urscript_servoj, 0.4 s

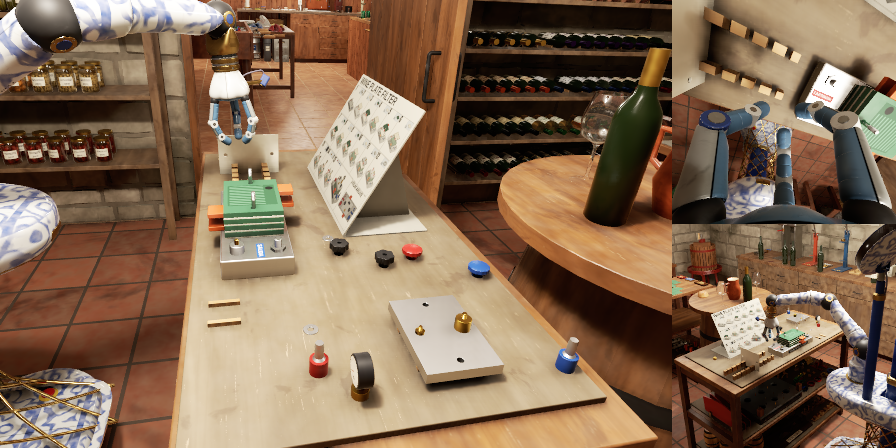R joints 19 53 67 70 126 -83 -41, 622 122 161, 10 -4 -99, -13 -99 3, 33, tips 0 -27 146, 20 11 147, -20 11 147. Torso joints 482. Base. Camera 594 -962 479, 22 87 -45, 97 -23 4
servoj([0.3370, 0.9295, 1.1761, 1.2152, 2.2074, -1.4415, -0.7150])
rq_move(196)
set_thumb([0.000, -0.027, 0.146])
set_index([0.020, 0.011, 0.147])
set_middle([-0.020, 0.011, 0.147])
set_torso([0.482])
set_base([0.000, 0.000, 0.0000])

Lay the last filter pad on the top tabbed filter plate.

servoj([0.2295, 0.9123, 1.1704, 1.2249, 2.1813, -1.4068, -0.6219])
rq_move(219)
set_thumb([0.000, -0.020, 0.145])
set_index([0.012, 0.007, 0.144])
set_middle([-0.012, 0.007, 0.144])
set_base([0.000, 0.000, -0.0001])
